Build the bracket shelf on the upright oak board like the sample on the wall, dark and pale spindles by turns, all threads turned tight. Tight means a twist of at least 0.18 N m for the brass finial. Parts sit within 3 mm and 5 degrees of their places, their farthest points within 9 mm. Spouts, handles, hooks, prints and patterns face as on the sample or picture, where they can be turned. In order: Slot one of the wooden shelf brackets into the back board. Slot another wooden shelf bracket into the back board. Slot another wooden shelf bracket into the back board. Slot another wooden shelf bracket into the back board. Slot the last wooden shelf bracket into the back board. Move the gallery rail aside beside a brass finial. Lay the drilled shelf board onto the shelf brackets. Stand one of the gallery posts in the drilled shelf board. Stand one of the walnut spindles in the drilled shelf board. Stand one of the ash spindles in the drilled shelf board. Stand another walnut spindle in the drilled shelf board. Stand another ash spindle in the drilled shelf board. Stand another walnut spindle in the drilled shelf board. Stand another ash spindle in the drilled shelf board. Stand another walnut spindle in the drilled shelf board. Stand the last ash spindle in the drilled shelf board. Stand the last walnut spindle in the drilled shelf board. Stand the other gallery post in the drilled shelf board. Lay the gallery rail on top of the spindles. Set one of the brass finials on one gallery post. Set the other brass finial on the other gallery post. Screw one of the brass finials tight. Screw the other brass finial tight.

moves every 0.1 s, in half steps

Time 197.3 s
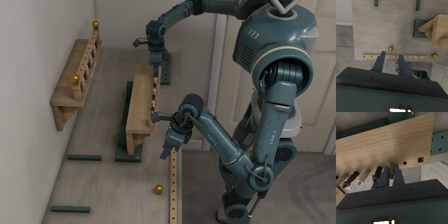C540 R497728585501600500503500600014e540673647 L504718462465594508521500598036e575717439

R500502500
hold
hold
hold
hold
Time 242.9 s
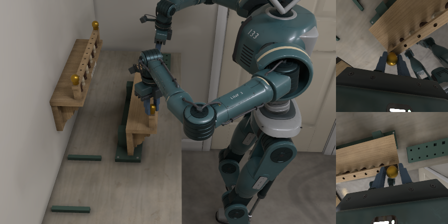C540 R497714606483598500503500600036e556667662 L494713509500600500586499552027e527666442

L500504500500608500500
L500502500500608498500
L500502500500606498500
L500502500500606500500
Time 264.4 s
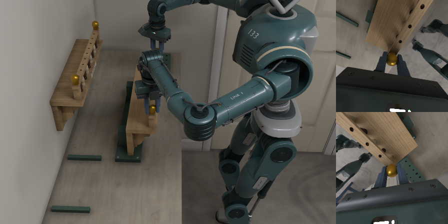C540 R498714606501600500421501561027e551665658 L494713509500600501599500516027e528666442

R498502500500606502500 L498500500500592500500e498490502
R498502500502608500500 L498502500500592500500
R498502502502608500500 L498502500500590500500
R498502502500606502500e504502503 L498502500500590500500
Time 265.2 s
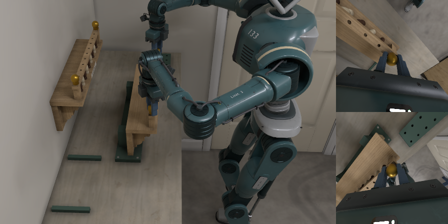C540 R497714605500600500554500584027e551668658 L494713509501600501545500411027e527664442

R500502502500606500500 L498502500500590502500
R500502502500606500500 L500502500500592502500
R500502502502608500500 L498502500500592500500e500494498
R500502500502608500500 L498502500500590500500
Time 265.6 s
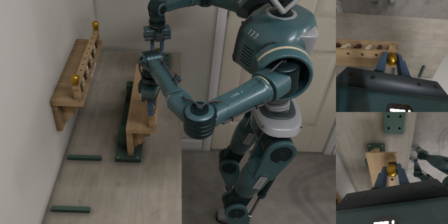C540 R497714606500600500599500511027e551668658 L494713509501600500471501404027e527664442

R500502500500582500500e496498497 L498502500500570500500
R500502500500540500500 L500502500500534502500
hold
L498502500500500500500
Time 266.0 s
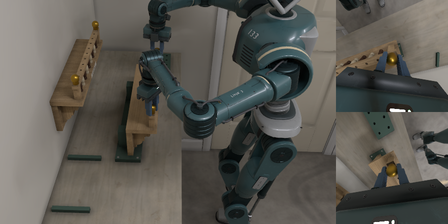C540 R497714606500600500596500473027e551668658 L494713509500600500443500418027e527663442

hold
hold
R500502500500500498510 L500502500500500502510
R500502500500500498509
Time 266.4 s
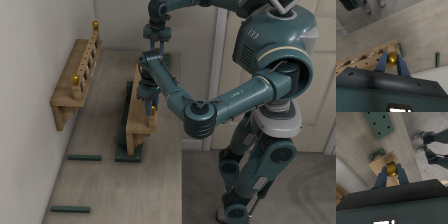C540 R497714606500600500596500473029e551668658 L494713509500600501443501418027e527663442

R500500500500500500500 L498502500500500500500
hold
R500498500500476500500 L502498502500480500500
R498500500500434500500 L502498502500444500500
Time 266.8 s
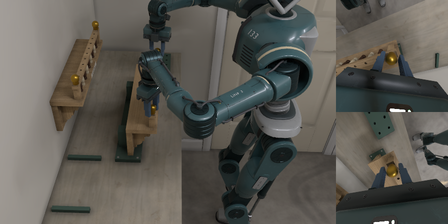C540 R497714606500600501598500480036e551668658 L494713509500600501447501415037e527664442

R498500500500404500500 L500500500500420500500e500498500
R500500500500396500500 L498500500500412500500
R500500500500394498500 L500500500500410500500
R500500500500392498500 L500500500500410500500
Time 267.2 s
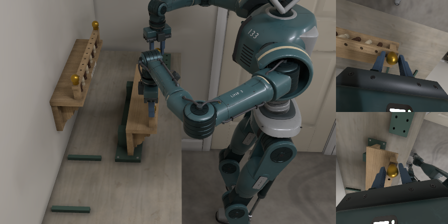C540 R497714606500600500586500551036e551667658 L494713509501600501507501400037e527664442

R500500500500392498500 L500500500500410500500
R500500500500394500500e502492502 L500500500500408500500e498498502
R500500500500394500500 L500500500500410500500
R502500500500394498500 L500498500500410500500
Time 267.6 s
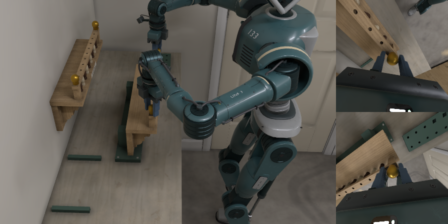C540 R497714606500600500523500597036e551666658 L494713509500600501568500427037e527664442

R500500500500394498500 L500500500500410500500
R500500500500394500500 L500500500500410500500
R500500500500392500500e500492502 L500500500500410500500e500498502
R500500500500392498500 L500500500500410500500
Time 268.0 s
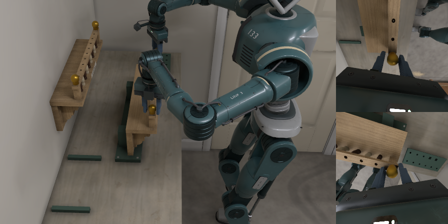C540 R497714606500600500447500585036e551666659 L494713509500600501599500485037e527665442

R500498500500394498500 L500500500500408500500
R500500500500394500500 L500502500500408500500
R500500500500394500500 L500500500500410500500
R500500500500394498500 L500498500500410500500
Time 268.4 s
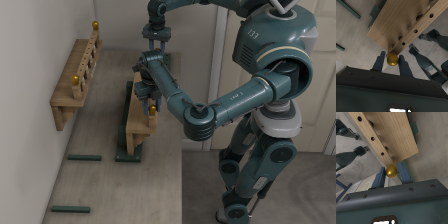C540 R497714606501600500402501522036e551665658 L494713509500600501586500550037e528666442

R500500500500392498500e500492500 L500500500500410500500e498498502
R500500500500392500500 L500500500500410500500
R500500500500394500500 L500500500500410500500
R500500500500394500500 L502500500500410500500
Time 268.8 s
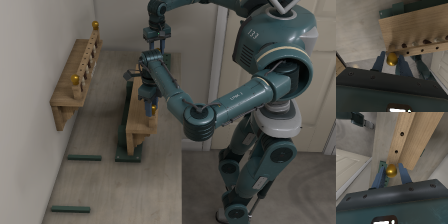C540 R497714606501600501416501446036e550664658 L494713509500600500536500593037e528667442

R500500500500394498500 L500500500500410500500
R500500500500392498500e500492502 L500500500502410500500e502502498
R500500500500392500500 L500500500502410500500
R500498500500394500500 L500500500500410500500
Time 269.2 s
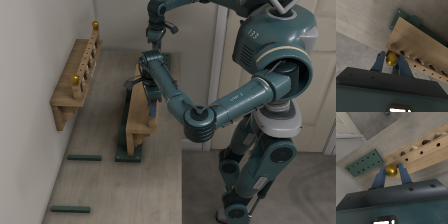C540 R497714606500600501480501402036e550663659 L494713509500600501470499595037e528668442

R500500500500418500500 L500500500500430500500
R500500500500460500500 L500500500500464500500
hold
L500500500
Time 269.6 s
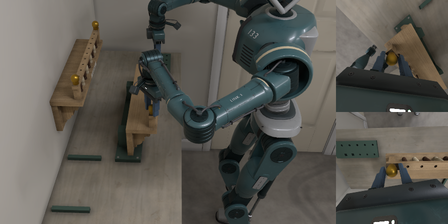C540 R497714606500600501518501402036e551664659 L494713509500600501441500581037e528669442

R500500500500500500464 L500500500500502500463
hold
hold
hold
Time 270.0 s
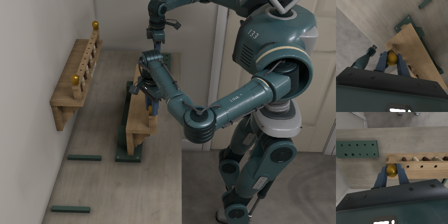C540 R497714606500600501518501402027e551664659 L494713509500600501442500581027e528669442

hold
hold
R500500500500524500500 L500500500500520500500
R500500500500566500500 L500500500500556500500
R500500500500596500500 L500500500500580500500e498488500
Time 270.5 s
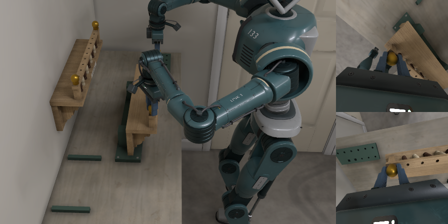C540 R497714606500600501495501400027e550664659 L494713509500600501458499591027e528669442

R500500500500604500500e502498502 L500500500500588500500
R500500500500606500500 L500500500500590500500
R500500500500608500500 L500500500500590500500
R500500500500608500500 L500500500500590500500
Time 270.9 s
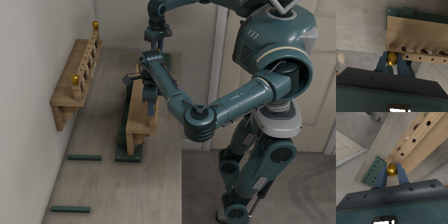C540 R497714606501600501426501433027e550664658 L494713509500600501523499597027e528667442

R500500500500606502500 L500500500500592500500
R500500500500606502500e500496500 L498500500500592500500
R500500500500606500500 L498500500500590500500
R498500500500606500500 L500500500500590502500
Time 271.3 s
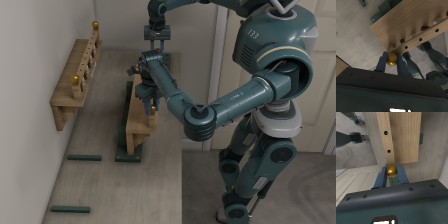C540 R498714606501600500400501505027e551664659 L494713509501600501579498562027e528667442

R498500500500608500500 L500500500500590502500
R498500500500608502500 L498500500500590500500e498490502
R500502500502606502500 L498500500500590500500
R498502500502606500500 L498500500500592502500
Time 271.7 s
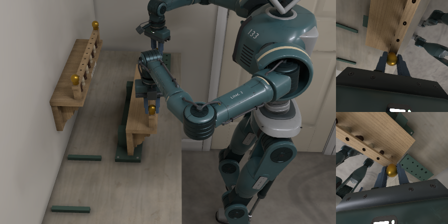C540 R498714606501600500427501568027e551666658 L494713509501600501600499508027e527665442

R498502500500608500500e500500500 L500500500500592502500
R500502502500608502500 L498500500500590500500
R500502502500606502500 L498500500500590500500
R498502502500606500500 L498500500500590500500
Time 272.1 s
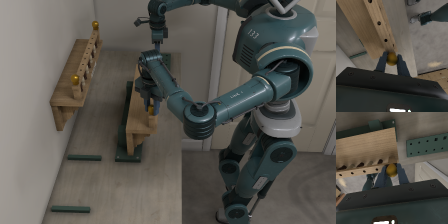C540 R498714606500600499507501600027e551666659 L494713509501600501578499437027e527665442

R498502500502608500500 L500500500500590502500
R500502500502608500500e498500500 L500502500500590502500e503492496
R500502502502606502500 L498502500500590500500
R500502502500606502500 L498500500500590500500
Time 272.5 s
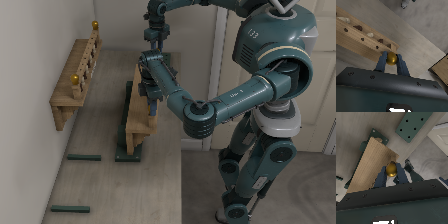C540 R497714605500600500576500565027e551667658 L494713509501600500522500402027e527664442

R500502502500606500500 L498502500500592500500
R500502502500608500500 L500502500500592500500
R500502500502608500500e496500497 L500502500500590500500
R500502500502584500500 L500502500500570500500
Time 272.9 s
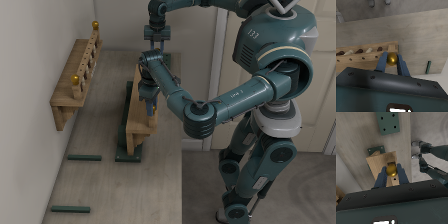C540 R497714606500600500600500491027e551668658 L494713509500600500456500410027e527664442

R500502500500540500500 L500502500500534500500
hold
hold
R500502500500500498510 L500502500500500500510
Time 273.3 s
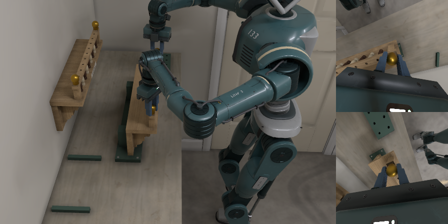C540 R497714606500600500596500474027e551668658 L494713509500600500443500418027e527664442

R500502500500500498509
R498500500500500500500
hold
R500498500500492500500 L500498500500494500500
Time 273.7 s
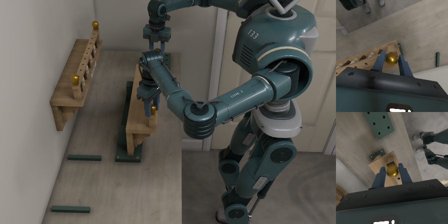C540 R497715606500600500596500473036e551668658 L494714509500600500443500418037e527664442

R500500500500456500500 L498498500500462500500e500492498
R500500500500416500500 L498500502500430500500
R500500500500398500500 L500500500500414500500
R500500500500394500500 L502500500500410500500
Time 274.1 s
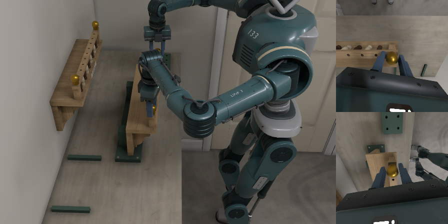C540 R497715606500600500597500524036e551668658 L494713509500600500482500402037e527663442

R500500500500394498500 L500500500500410500500
R500500500500394498500e500490502 L500500500500410500500
R500500500500392500500 L500500500500410500500
R500500500500392500500 L500500500500410500500e500500500
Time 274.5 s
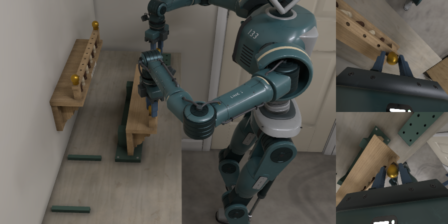C540 R497715606500600500559500581036e551666658 L494713509500600500540500408037e527665442

R500500500500394498500 L500500500500410500500
R500500500500394498500 L500500500500410500500
R500500500500394498500 L500500500500410500500
R500500500500394500500 L500500500500410500500e500500500
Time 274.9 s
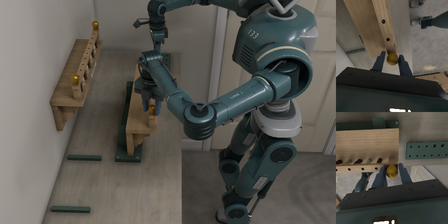C540 R497715606501600500474500597036e551666658 L494713509501600500592500461037e528665442

R500500500500394500500 L500500500500410500500
R500500500500392500500 L500500500500408500500
R500500500500392498500e498494500 L500500500500408500500
R500500500500394498500 L500500502500410500500
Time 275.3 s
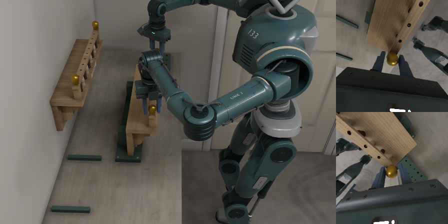C540 R497715606501600500413501549036e550666658 L494713509500600501596499527037e528666442

R500500500500394500500 L500500500500410500500e500496498
R500500500500394500500 L500500500500410500500
R500500500500394500500 L500500500500410500500
R500500500500392498500e498492500 L500500500500410500500
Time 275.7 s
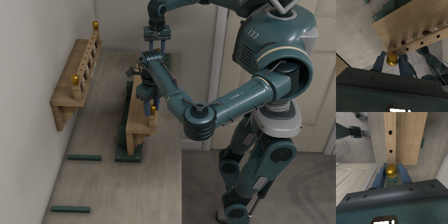C540 R497714606501600501404501473036e550665658 L494713509500600501558499581037e528666442

R500500500500392498500 L500500500500410500500
R500498500500394500500 L500500500500410500500
R500500500500394500500 L500500500500410500500
R500500500500394500500 L500500500500410500500
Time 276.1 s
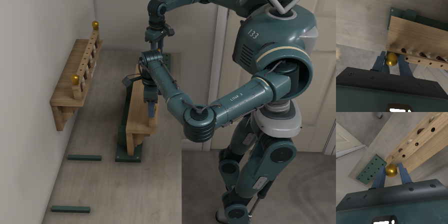C540 R497714606500600501452501412036e550664658 L494713509500600500495500600037e528668442

R500500500500394498500 L500500500500410500500e500500500
R500500500500400498500 L500500500500416500500
R500500500500436500500 L500500500500446500500
hold
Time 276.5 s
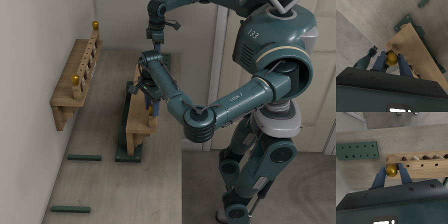C540 R497714606500600501516501401036e550664658 L494713509501600500443500582037e528668442

hold
R500500500500500500464 L500500500500500500463
hold
hold
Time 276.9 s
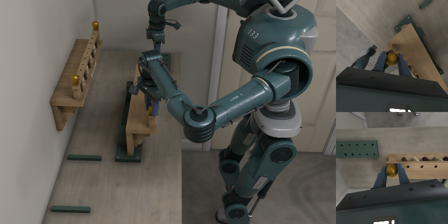C540 R497714606500600501518501402027e550664659 L494713509501600500442500581028e528668442

hold
R500500500500508500500 L500500500500508500500
R500500500500544500500e502496502 L500500500500538500500
R500500500500584500500 L500500500500570500500
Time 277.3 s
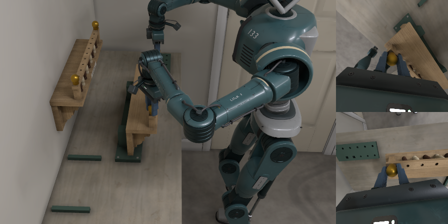C540 R497714606500600501512501401027e550664659 L494713509501600500446500584027e528668442

R500500500500604500500 L500500500500586500500
R500500500500606500500 L500500500500590500500
R500500500500606502500e500498500 L500500500500592500500
R500502500500606502500 L500500500500592500500
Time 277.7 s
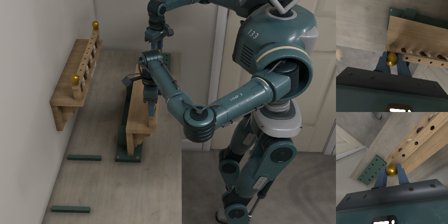C540 R497714606501600501433501426027e550664658 L494713509501600501515499599027e528668442

R500502500500608500500 L500500500500590500500e501492496
R500502500500608500500 L500500500500590500500
R500502500500606500500 L498500500500590500500
R500502500500606502500 L498500500500590500500
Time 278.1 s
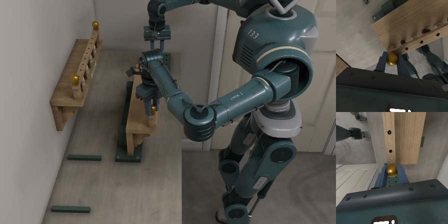C540 R497714606501600500400501495027e551665658 L494713509501600501573499568027e528667442

R498502500500608500500e500500500 L500500500500590500500
R498502500500608500500 L500502500500590502500
R498502500500606500500 L498502500500592500500
R498502500502606502500 L498502500500592500500e501490496
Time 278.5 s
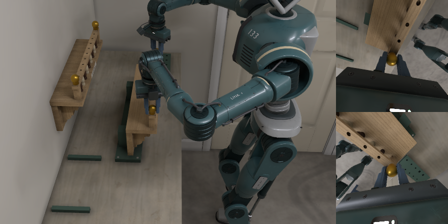C540 R498714606501600500427501568027e551666658 L494714509501600501600499507027e527666442

R498502500502606502500 L498502500500590500500
R498502500500606502500e500498500 L498502500500590500500
R498502500500608500500 L498502500500590500500
R498502500500608500500 L498502500502590502500
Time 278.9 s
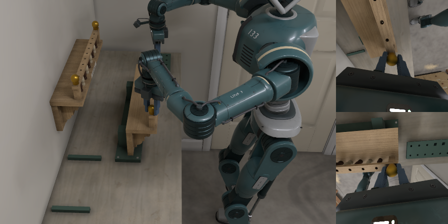C540 R498714606501600500497500600027e551666658 L494714509501600500582499443027e527665442

R498502502502608502500 L498502500502590502500
R498502502502606502500 L498502500500590500500
R498502502500606500500 L498502500500592500500
R500502502500608500500e500498500 L498502500500592500500
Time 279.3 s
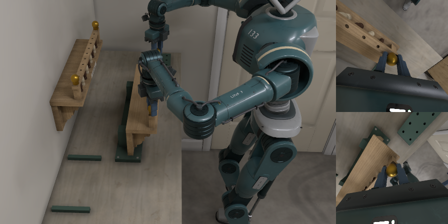C540 R497714605501600500569500572027e551668658 L494714509501600500529500404027e527664442

R500502502502608500500 L498502500502590500500
R500502502500606502500 L498502500502590500500e500492498
R500502502500606502500 L500502500500590500500
R500502502500600502500 L500502500500584500500
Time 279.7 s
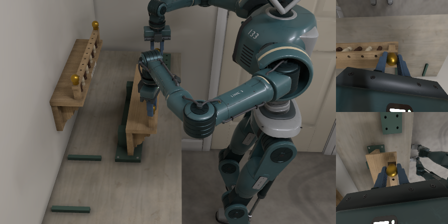C540 R497715606500600500600500502027e551668658 L494714509501600500464501407027e527663442

R500502500500566502500 L498502500500554500500
L500502502500522500500
R500502500500508500500 L500502500
hold
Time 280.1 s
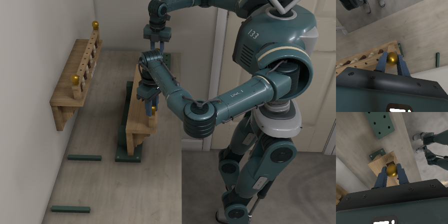C540 R497715606500600500597500475026e551669658 L494714509500600500443501418027e527663442

R498502502500504500518 L500502500500502500517
hold
hold
hold
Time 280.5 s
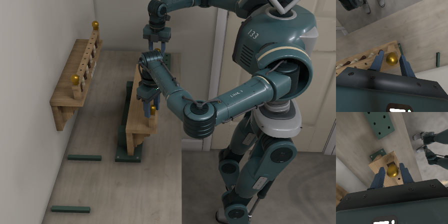C540 R497715606500600501596500474044e551669658 L494714509500600500442501418044e527663442

hold
hold
R500478498 L500478500
R502454502500500500525 L500454498500500500526
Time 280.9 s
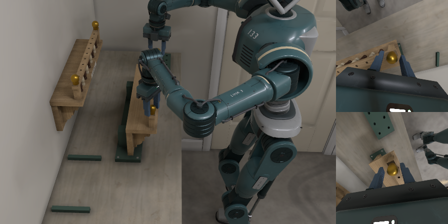C540 R497712606500600500596500473044e551668658 L494711509500600501442501418044e527663442

R502442512 L508440489
R501442529e510472512 L518440477
R500448559e527472523 L534448453
R504458586e541474531 L548456431
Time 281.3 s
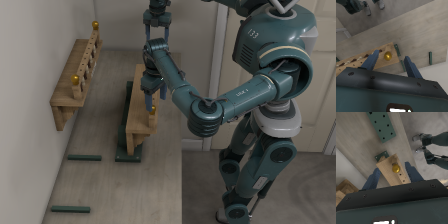C540 R497700615500600500596500473069e553663661 L499699501500600500442500418070e530657437

R506466596 L555460422
R505468594 L555464426
R502476573 L542474442e553486452
R500484549 L529482460e537484470
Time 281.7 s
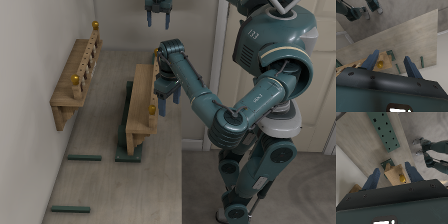C540 R498694633500600500596500473069e562659666 L509692487500600501442500418070e543655423

R500492524 L513492480e519494485
hold
hold
hold
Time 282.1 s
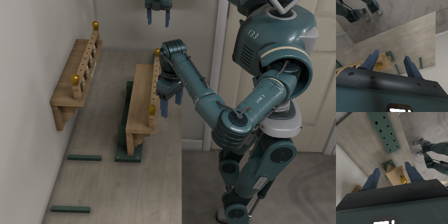C540 R498693635500600500596500473069e563659667 L510691486500600500442500419070e545654421

L500500500
hold
hold
hold
